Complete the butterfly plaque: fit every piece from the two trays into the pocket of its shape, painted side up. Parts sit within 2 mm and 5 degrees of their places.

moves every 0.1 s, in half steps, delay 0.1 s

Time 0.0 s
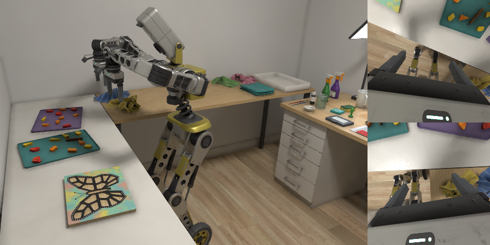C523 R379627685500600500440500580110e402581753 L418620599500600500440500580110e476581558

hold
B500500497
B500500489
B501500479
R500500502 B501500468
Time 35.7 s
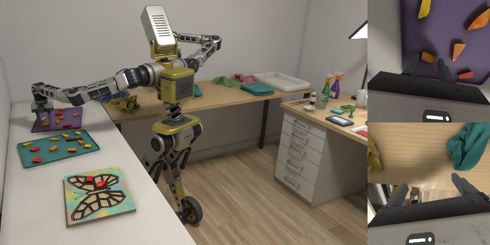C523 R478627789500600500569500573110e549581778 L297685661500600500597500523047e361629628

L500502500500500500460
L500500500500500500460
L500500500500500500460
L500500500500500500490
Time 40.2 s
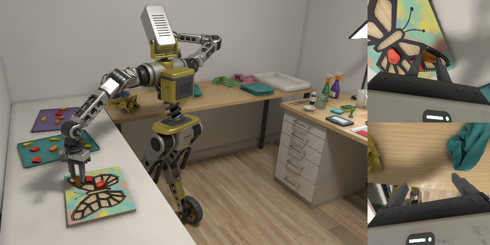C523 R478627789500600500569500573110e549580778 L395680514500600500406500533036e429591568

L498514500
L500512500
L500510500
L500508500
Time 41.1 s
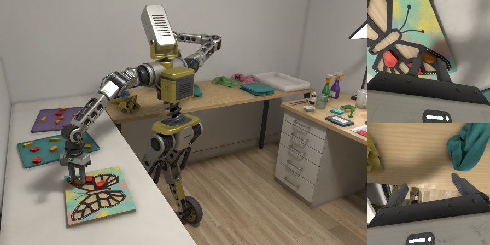C523 R478627789500600500569500573110e549580778 L394683514500600500406500533039e428593568

hold
hold
L500492500
L500478500
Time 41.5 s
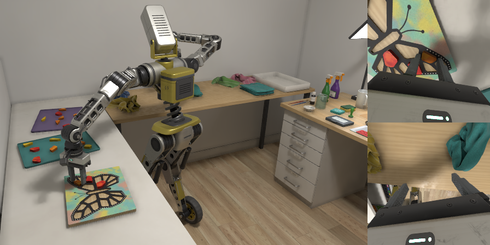C523 R478627789500600500569500573110e549580778 L394683515500600500406500533042e429593568

L497468508500504500500
L490468521500510500500
L479472544500522500500
L466476571502538500500
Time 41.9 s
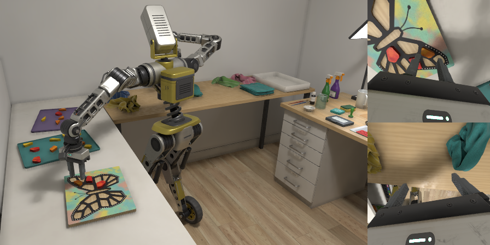C523 R478627789500600500569500573110e549580778 L393677518500600499408500538042e430586570

L457482592500548500500
L450490607500556500500e492450521
L447496613502560500500
L447498615502560500500
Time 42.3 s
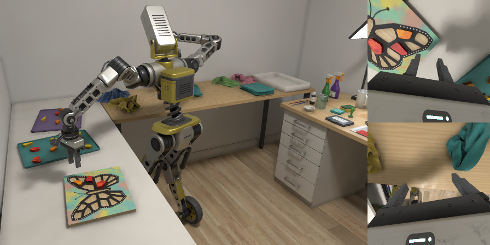C523 R478628789500600500569500573110e549581778 L383674538500600499429500570042e429575574

L447498613500560500500
L447500615500560500500
L447502615502560500500
L447502613502560500500
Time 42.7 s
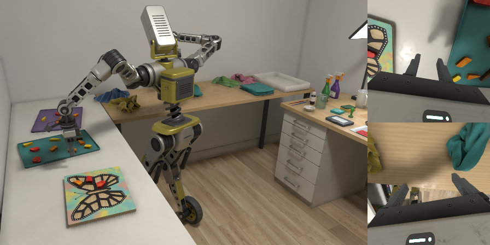C523 R478627789500600500569500573110e549581778 L371673563500600499467501595042e423571577

L445500613502558500500
L445500615500558500500
L447500615500560500500
L449500613502560500500
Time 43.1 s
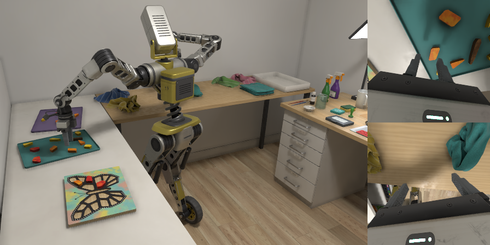C523 R478627789500600500569500573110e549581778 L359673588500600499512501599042e411572578

L447500613502560500500
L445500613500560500500
L445500613500560500500
L447500613502560500500
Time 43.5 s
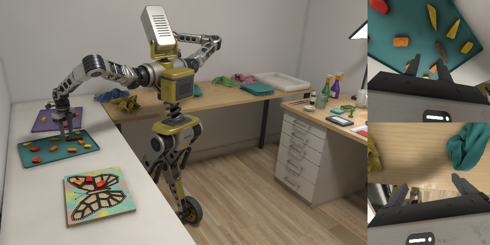C523 R478627789500600500569500573110e549581778 L347673613500600499555500583042e396582581

L447500613502560500500
L447500615500560502500
L447502615500558502500
L445500613500558502500
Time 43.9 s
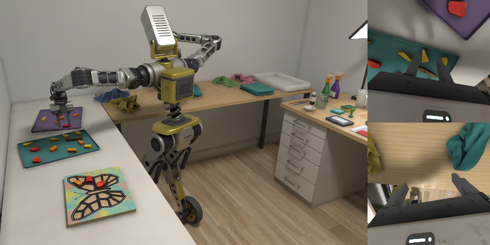C523 R478627789500600500569500573110e549581778 L335673638500600500586500550042e379603588

L445500613500560500500
L447504615500560500500e442604604
L447508617502560502500
L447512617500560502500
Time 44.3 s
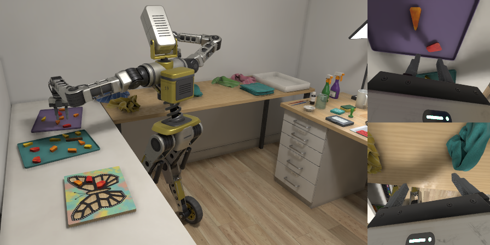C523 R478627789500600500569500573110e549580778 L323674662501600500600499508042e366626609

L449520609500558502500
L455522598500552502500
L463520574500540502500
L474516549500526502500
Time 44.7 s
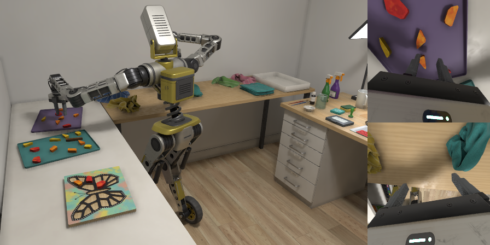C523 R478627789500600500569500573110e549580778 L313678684501600500595499468042e361630634

L485510524502514504500
L493504509
hold
hold
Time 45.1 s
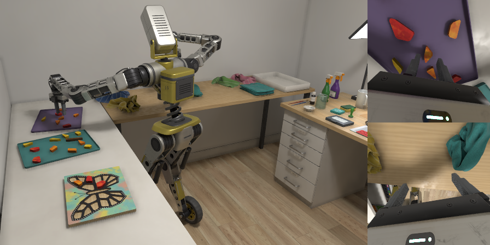C523 R478627789500600500569500573110e549580778 L310679689500600500591500459042e360630638

L500510500500500500491
L500518500
L498522500
L498520500
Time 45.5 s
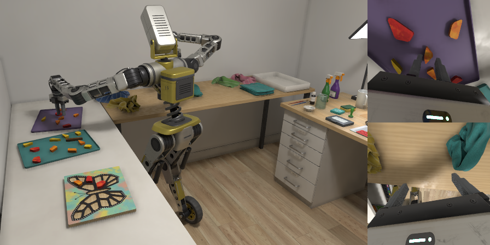C523 R478627789500600500569500573110e549580778 L310682689500600500591500459033e361631638

L500516500
L500512500
hold
L500502500500500500467
